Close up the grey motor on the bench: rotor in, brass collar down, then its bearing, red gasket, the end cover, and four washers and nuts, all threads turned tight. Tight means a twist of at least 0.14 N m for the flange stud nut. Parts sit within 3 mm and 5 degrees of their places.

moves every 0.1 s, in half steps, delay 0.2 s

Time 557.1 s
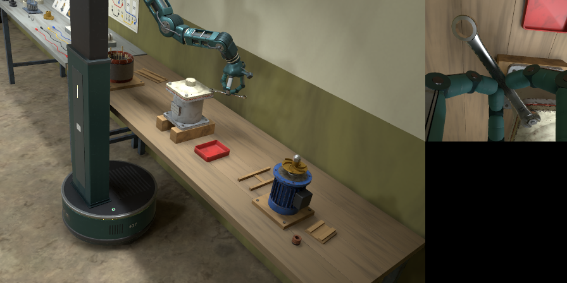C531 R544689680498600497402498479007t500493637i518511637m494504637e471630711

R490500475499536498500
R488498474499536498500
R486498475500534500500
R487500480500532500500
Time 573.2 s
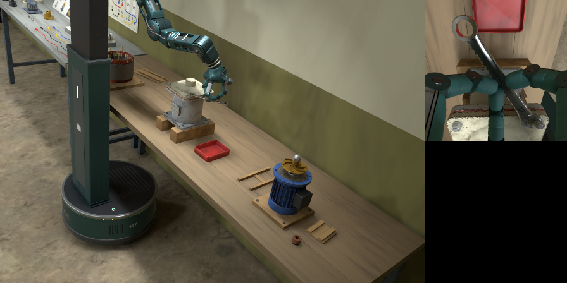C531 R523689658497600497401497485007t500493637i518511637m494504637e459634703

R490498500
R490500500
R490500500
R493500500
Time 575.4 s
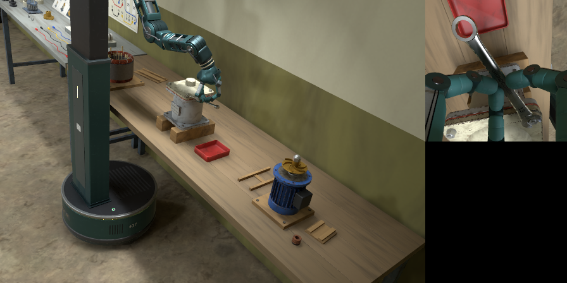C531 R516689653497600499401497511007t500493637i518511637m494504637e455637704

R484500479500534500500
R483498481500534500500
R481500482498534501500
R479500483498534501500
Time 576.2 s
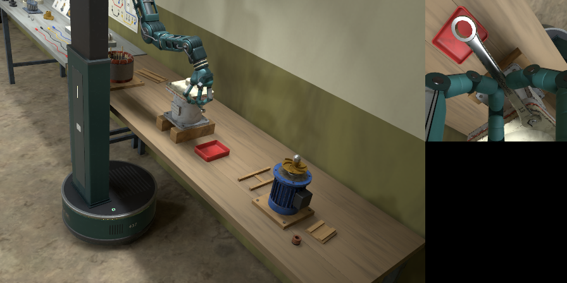C531 R508689645496600500419497559007t500493637i518511637m494504637e452638704

R496500498500506500500
R497500500
hold
hold
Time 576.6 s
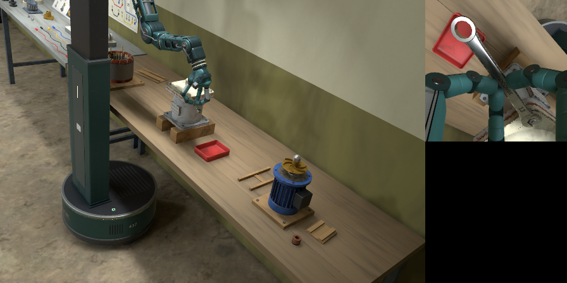C531 R507689644496600500424497565007t500493637i518511637m494504637e452638704

R500500500
R501500502500498500500
R501498502500496500500
R501498502500496500500
R504500499500496500500
R506500498
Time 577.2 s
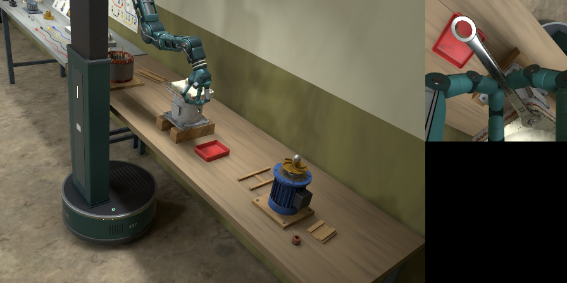C531 R507689644496600500423497564007t500493637i518511637m494504637e452638704

R508498491
R512498486
R514500482
R514500482
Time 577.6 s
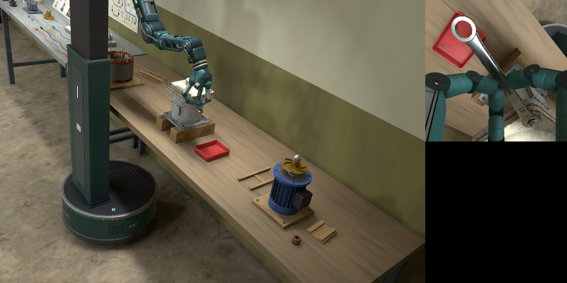C531 R508689643496600500422497562007t500493637i518511637m494504637e453637704

R507498490
hold
hold
hold
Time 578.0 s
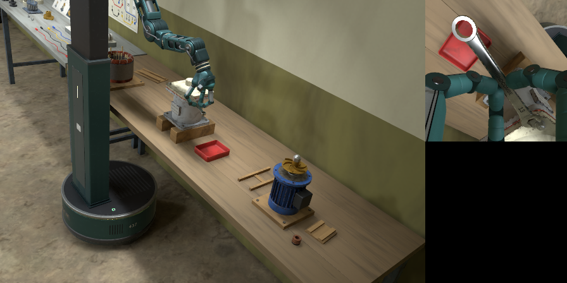C531 R511689640496600500422497562007t500493637i518511637m494504637e455634701

hold
R504500502500496500500
R509500505500490500500
R513498510500482500500
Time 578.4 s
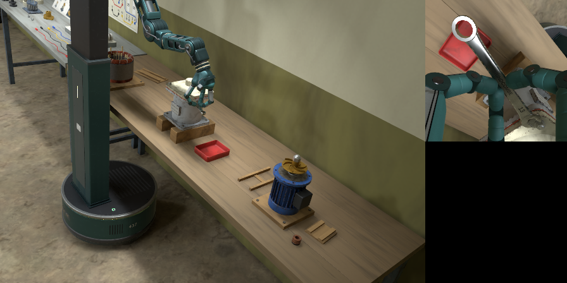C531 R510689640496600500422497562007t500493637i518511637m494504637e455635701

R517498515500476500500
R522498519500470500500
R524498522500466500500
R521500524500466500500
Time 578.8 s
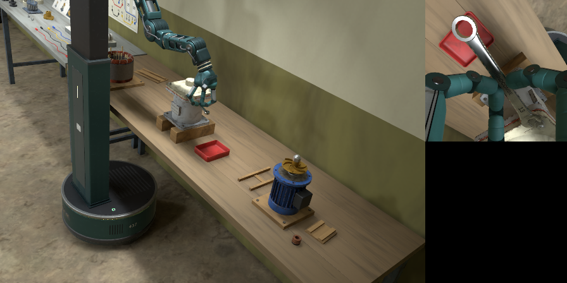C531 R513689642496600499415497552007t500493637i518511637m494504637e456634701

R520500525500466500500
R518498527502466499500
R516498528502466499500
R515500529500466500500
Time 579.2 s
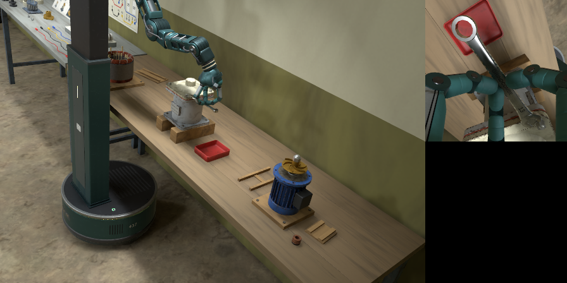C531 R518689647496600498404497529007t500493637i518511637m494504637e458634701

R513500530500466500500
R512498531502466499500
R509498531502466499500
R507500532500464500500
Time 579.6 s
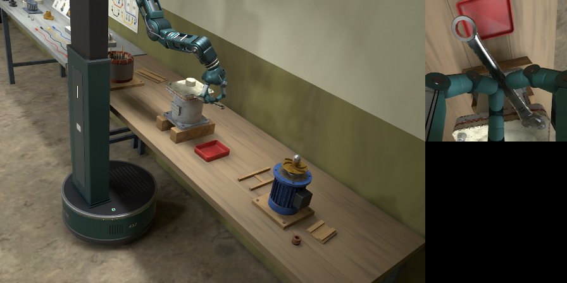C531 R521689652497600497400497507007t500493637i518511637m494504637e459634702

R504500532501466502500
R502500529501470502500
R501500524500472500500
R500500520500480500500
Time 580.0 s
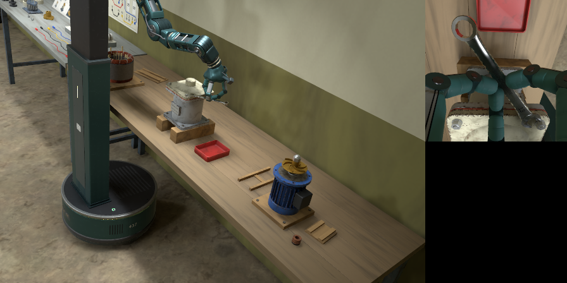C531 R523689660498600497403497477007t500493637i518511637m494504637e459634703

R500498513500488500500
hold
hold
R500500500
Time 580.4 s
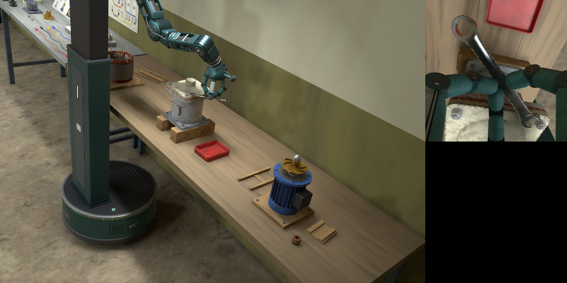C531 R523689664498600496407497462007t500493637i518511637m494504637e459635704

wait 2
R496500501497498500500
R491500502
R488500501494498499500
R487498500
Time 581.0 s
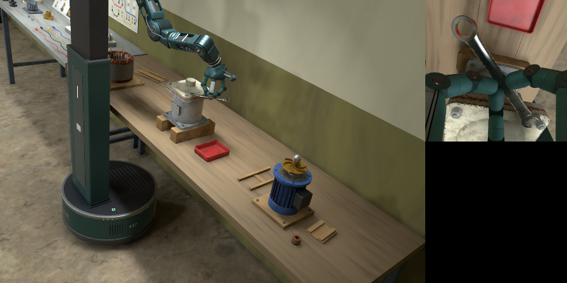C531 R523689664499600496408497461007t500493637i518511637m494504637e459635705

R487500500497500500500
R489498499
R492500499
R494500499
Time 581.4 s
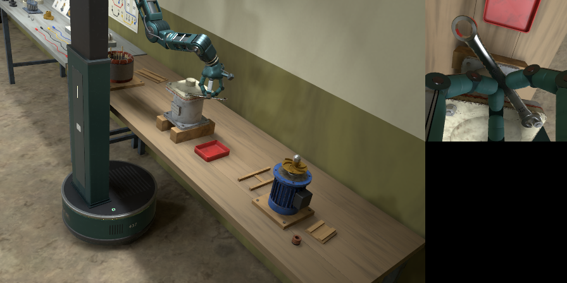C531 R521689665499600493408497461007t500493637i518511637m494504637e457637706

hold
hold
hold
R497500500
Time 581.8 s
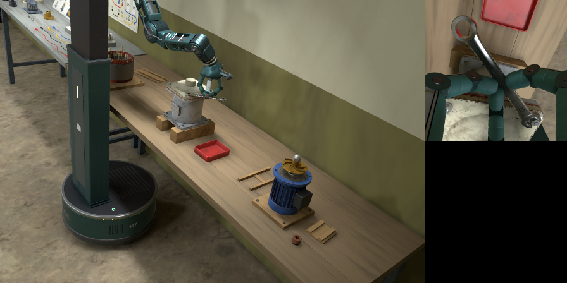C531 R519689664499600493408496461007t500493637i518511637m494504637e456638707

R494500499503500500500
R494500499506500501500
R493500498506500501500
R495502496504504502500
R498500491503510500500
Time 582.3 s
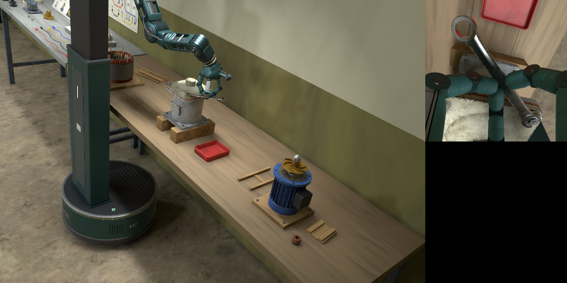C531 R519689664499600495408497461007t500493637i518511637m494504637e456637706

R499498486500520500500
R500498480500526500500
R497500477500530500500
R496500472499534498500
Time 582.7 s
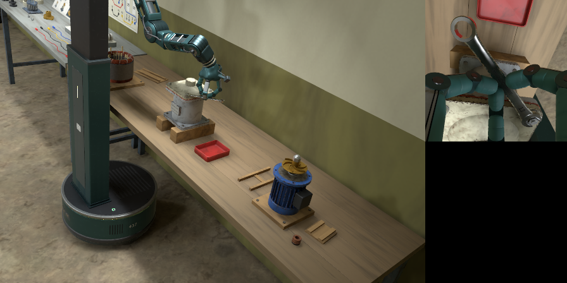C531 R518689662498600497405497470008t500493637i518511637m494504637e456637705

R495500474499532498500
R493498478500528500500
R495498484498520501500
R497500490498512501500
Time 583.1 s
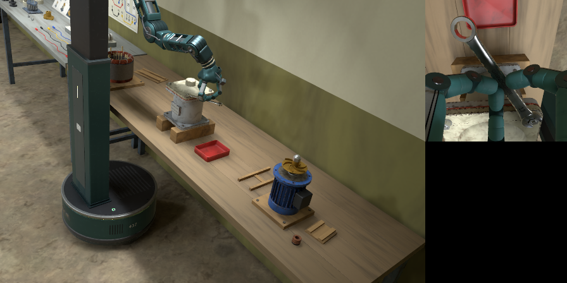C531 R517689657498600498400498493007t500493637i518511637m494504637e455637704

R498500494
hold
hold
hold
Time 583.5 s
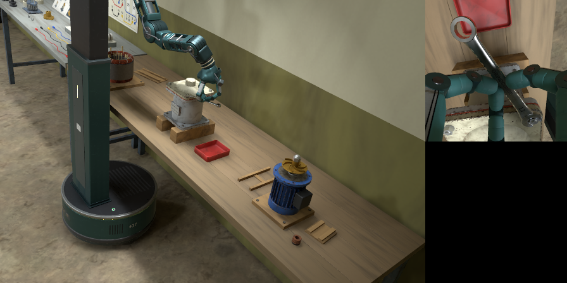C531 R516689655497600497400497501007t500493637i518511637m494504637e455637704

R499500496500504500500
R497500492500508500500
R495500486500514500500
R490500480500522500500
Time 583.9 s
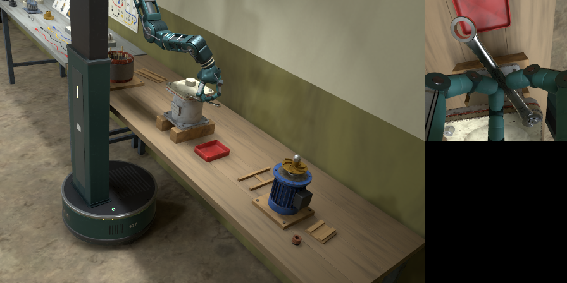C531 R516689655497600497400497503008t500493637i518511637m494504637e455637704

R486498475500528500500
R485498474500530500500
R483500475500530500500
R483500478498526501500
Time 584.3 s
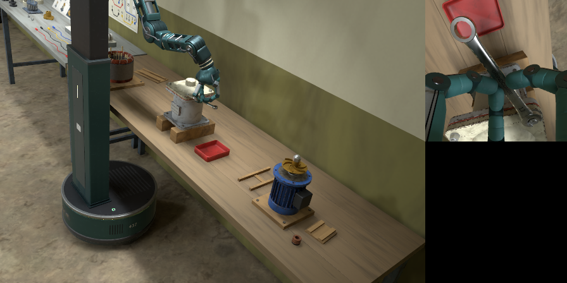C531 R515689651497600498402497520007t500493637i518511637m494504637e454637704

R487500483498520501500
R490500487500512500500
hold
hold
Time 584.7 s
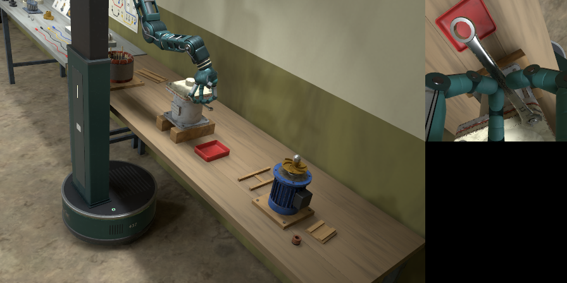C531 R513689649496600499407497537008t500493637i518511637m494504637e454637704

R494500492
hold
hold
R495500494
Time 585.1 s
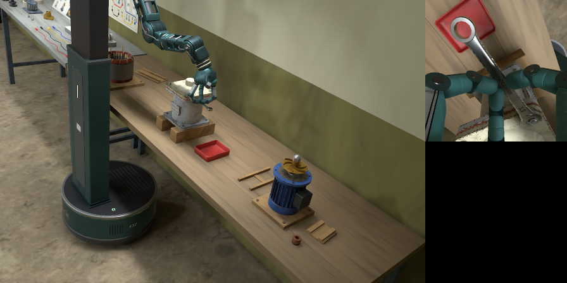C531 R512689648497600499407497538007t500493637i518511637m494504637e453637704

R496500495
R498500497498496501500
R499500498
R500498500500496500500
R503500500500494500500
R504500499
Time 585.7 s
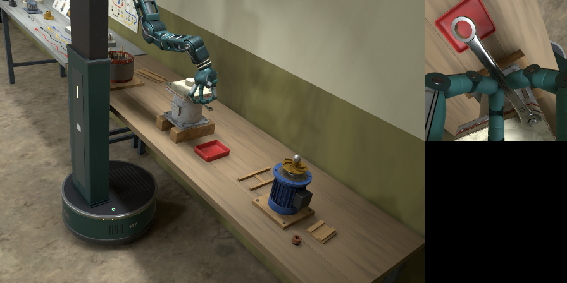C531 R512689649496600498407497536007t500493637i518511637m494504637e453638704

R508498497500496500500
R514498492
R522496486
R523490485
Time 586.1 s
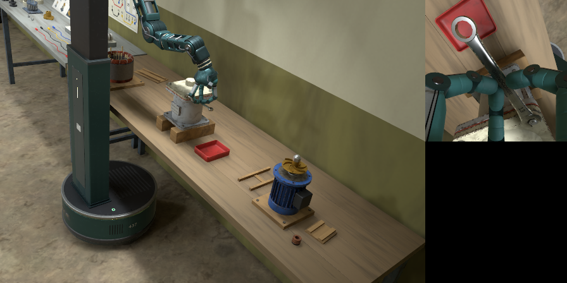C531 R513689649496600498406497534008t500493637i518511637m494504637e454637704

R517486489
R511478494
R503474500
R500480503
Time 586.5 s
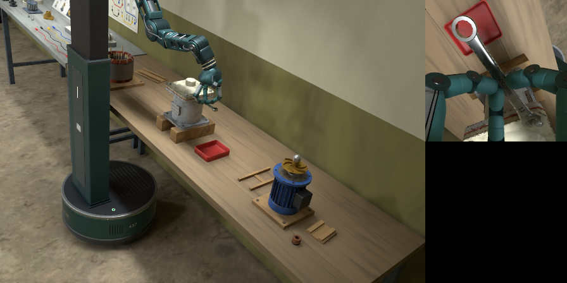C531 R517687646496600498406497533008t500493637i518511637m494504637e457634701

hold
hold
hold
hold
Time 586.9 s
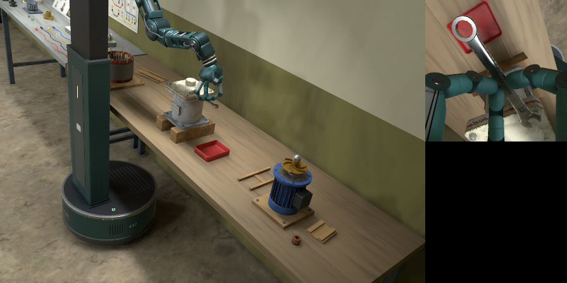C531 R517684646497600498406497533008t500493637i518511637m494504637e458633701

R500492500500496500500
R500482500500492500500
R501476502502484499500
R500474503502478499500
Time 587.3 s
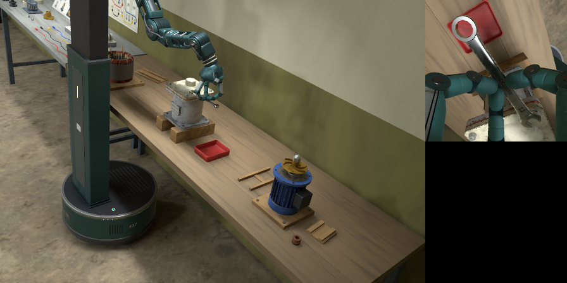C531 R518683646497600498405497531008t500493637i518511637m494504637e458633700

R500472507502472499500
R501468512502468499500
R498464517503466498500
R494460522503466498500
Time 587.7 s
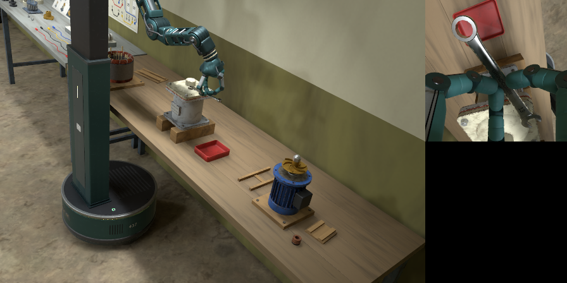C531 R518677647498600498401498514008t500493637i518511637m494504637e458632699

R491458527503466498500
R489456531503468498500
R481456535503468500500
R476456538501468502500
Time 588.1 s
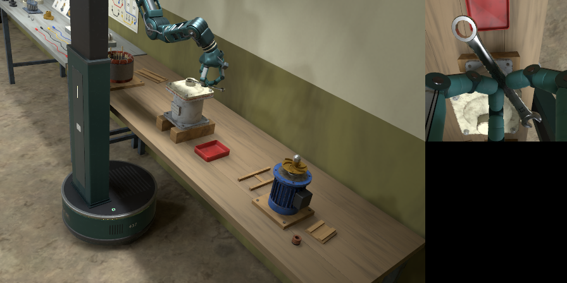C531 R517668652500600500401500488008t500493637i518511637m494504637e458631697

R476458534500470500500
R476464528500474500500
R482476519501482502500
R490488513501488502500
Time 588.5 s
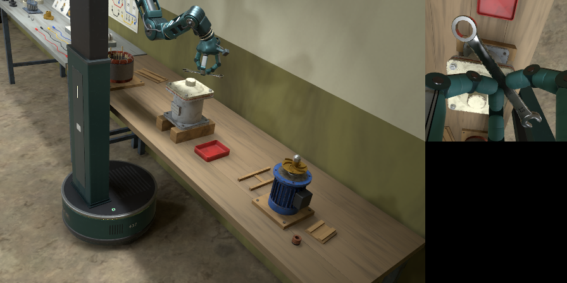C531 R513660659501600500405500468008t500493637i518511637m494504637e457632698

R496494505
R498498501
hold
hold
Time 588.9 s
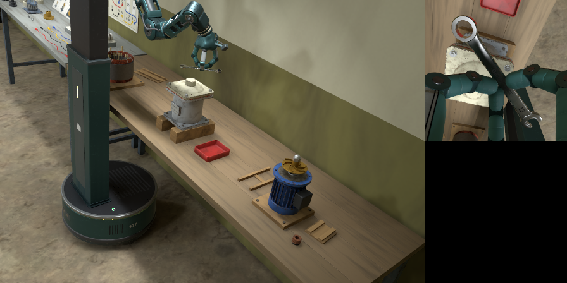C531 R510656662500600500409500458008t500493637i518511637m494504637e456632698

B496500500
B485500500
B469500500
B455500500
B447500500
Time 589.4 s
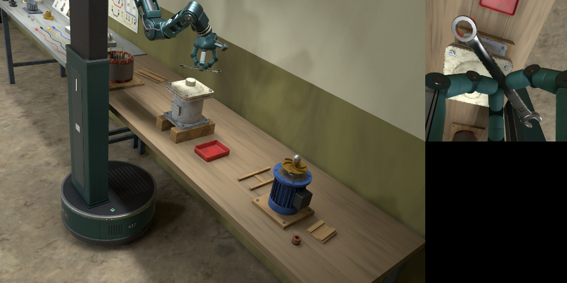C531 R509657661500600500409500458008t500493637i518511637m494504637e454632696

B445500500
B448500500
B456500500
B470500500
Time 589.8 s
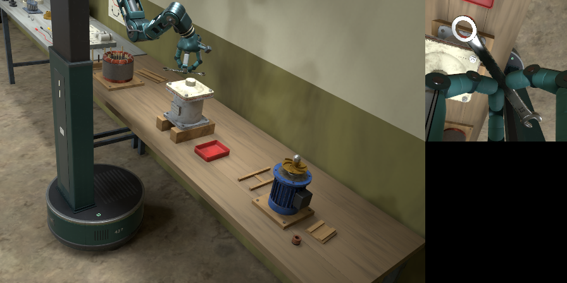C531 R490656646500600500409500458008t500493637i518511637m494504637e438632683

B486500500
B497500503
B501500508
B501500516
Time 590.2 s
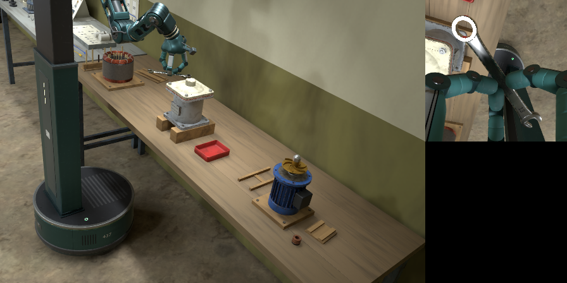C531 R479656637501600500409501458008t500493637i518511637m494504637e427632674

B501500523
R497498500 B500500530
B500500536
B500500543
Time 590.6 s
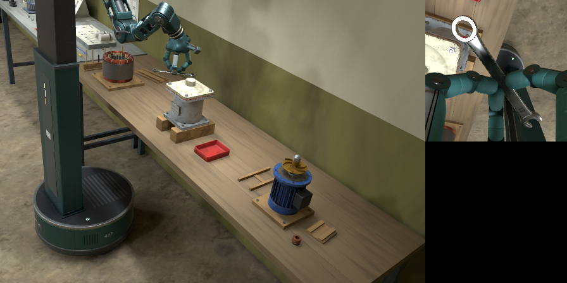C531 R484657643500600500411500455008t500493637i518511637m494504637e428632677

B500500549
B500500554
B500500559
B500500563
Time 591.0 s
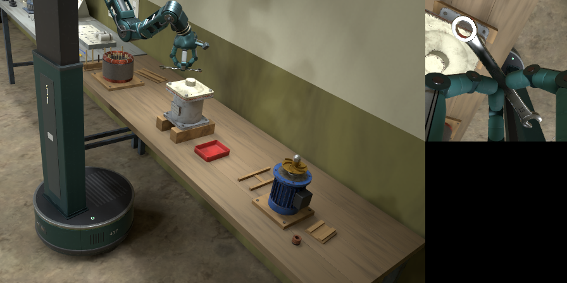C531 R490656657500600500417500444008t500493637i518511637m494504637e432632684

B500500568
R498500501 B500500572
R500500503 B500500576
B500500579
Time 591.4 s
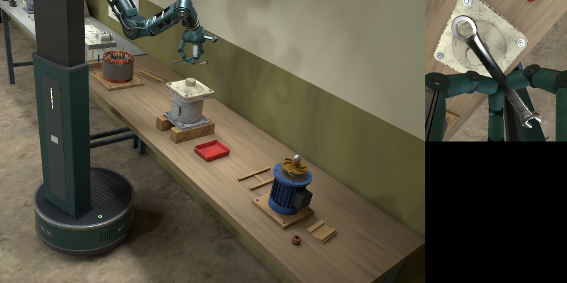C531 R497656677500600500427500431008t500493637i518511637m494504637e435632695

B500500581
B500500583
B500500584
B500500584
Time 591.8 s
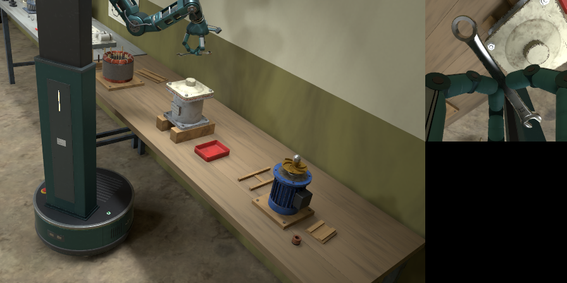C531 R500657710500600500448500415007t500493637i518511637m494504637e435632710

B500500584
B500500584
B500500583
B500500581
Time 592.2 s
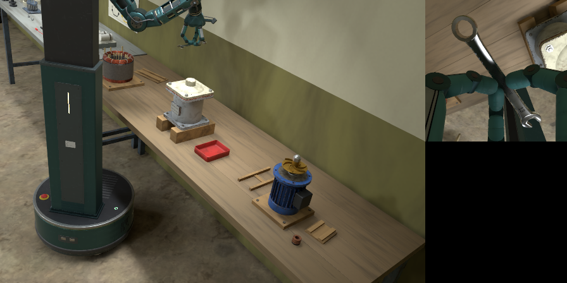C531 R495657742500600500471500404007t500493637i518511637m494504637e432632725

B500500578
B500500576
B500500572
B500500568
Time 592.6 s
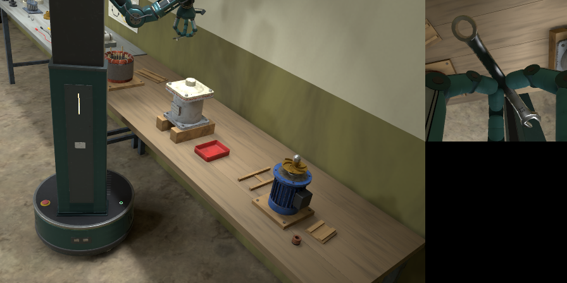C531 R484657767500600500493500400007t500493637i518511637m494504637e426632739

B500500563
B500500558
B500500553
B500500548
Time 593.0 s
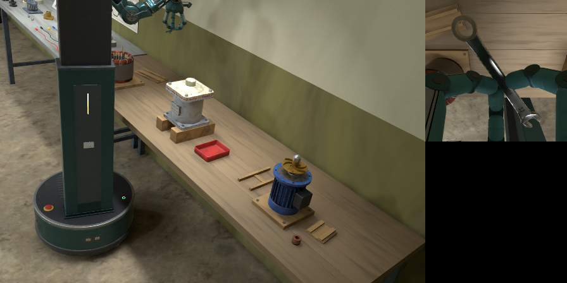C531 R466657791500600500516500401007t500493637i518511637m494504637e418632749

R502498499 B500500542
B500500535
B500500528
B500500521
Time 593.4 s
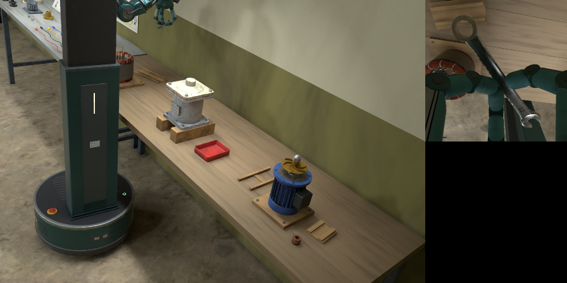C531 R453656804500600500531500405007t500493637i518511637m494504637e411632755

R502500499 B500500515
B500500508
B498500503
B491500501
